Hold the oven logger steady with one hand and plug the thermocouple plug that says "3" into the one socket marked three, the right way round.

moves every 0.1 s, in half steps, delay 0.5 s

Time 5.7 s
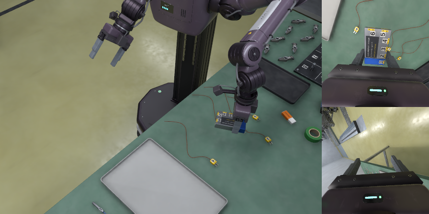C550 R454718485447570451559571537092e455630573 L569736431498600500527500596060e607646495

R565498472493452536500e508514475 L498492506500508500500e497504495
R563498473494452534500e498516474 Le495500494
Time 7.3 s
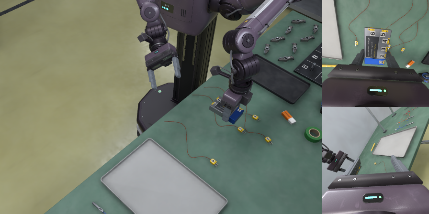C550 R514718459524526407418556495092e463636559 L564730436498600501563500578060e608644498

R565506485496452534500e496540467
R563504486495452536500e510534468
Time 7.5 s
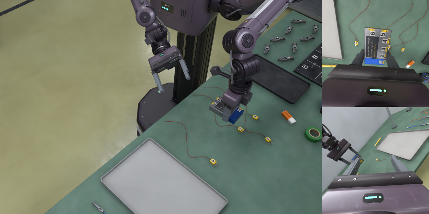C550 R521719457537528411413544478092e461640556 L564730436498600501563501578060e608644498

R556506488494456532500e518528470
R545504491496464526500e519528472
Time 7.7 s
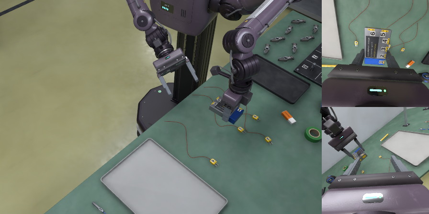C550 R529720455548532419413531461092e457644553 L564730436498600501563501578060e608644498

R531502495497474518500e513524479
R517500499498484512500e509518486
